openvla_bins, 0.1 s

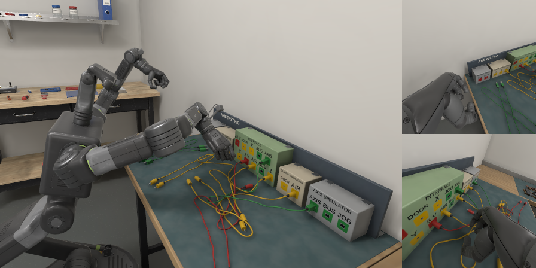R 105 100 1041, 28 81 51, 55 30 -78, 13, tips 17 27 106, 17 67 108, 6 43 74, -10 40 66, -21 39 60. L -216 -235 1347, 20 98 -9, -90 14 -42, 13, tips 17 -27 106, 17 -67 108, 6 -44 74, -10 -40 66, -21 -39 59. Base. Camera 531, 2 -94 -35

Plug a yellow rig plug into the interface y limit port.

123 131 123 129 104 119 36 128 128 128 128 128 128 128 128 128 128 128 128 128 128 128 128 128 128 128 128 128 36 128 128 128 128 128 128 128 128 128 128 128 128 128 128 128 128 128 128
